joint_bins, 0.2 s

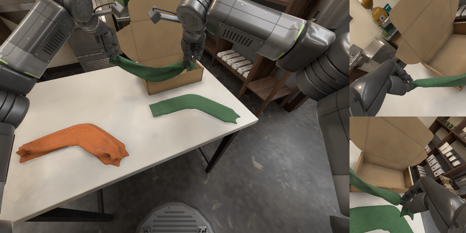R joints 110 17 -84 79 62 -87 68, 631 -46 156, 5 -1 -100, 99 -13 5, 0, tips 14 35 125, 22 49 125, 5 50 126, -12 47 122, -28 49 110. L joints 95 34 -59 73 54 -85 34, 683 246 157, 5 0 -100, -100 -7 -5, 0, tips 15 -37 125, 22 -52 126, 3 -51 126, -13 -47 122, -28 -49 109. Torso joints 195. Base. Head 0 43. Camera 149 1 422, 62 0 -78, 0 -100 0

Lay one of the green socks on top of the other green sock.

124 152 131 135 130 139 107 0 128 128 128 128 128 128 128 128 128 128 128 128 128 128 128 132 112 117 129 121 123 152 0 128 128 128 128 128 128 128 128 128 128 128 128 128 128 128 128 128 128 128 128 128
